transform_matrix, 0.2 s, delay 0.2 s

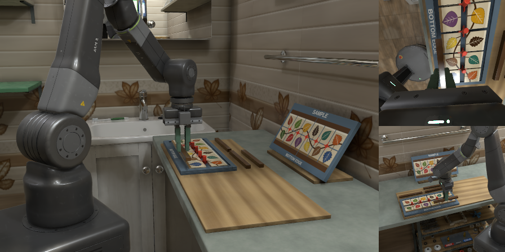R 449 41 920, 0 -1 -100, 89 -45 0, 14. Base. Camera -188 -773 1215, 62 76 -22, 77 -63 -1
matrix: 0.453 0.891 -0.001 0.449 0.891 -0.453 -0.010 0.041 -0.009 0.004 -1.000 0.920; gripper: 0.014
base: 0.000 0.000 0.000

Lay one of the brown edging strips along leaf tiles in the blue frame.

matrix: 0.454 0.891 0.005 0.451 0.891 -0.454 0.000 0.055 0.002 0.004 -1.000 0.913; gripper: 0.010
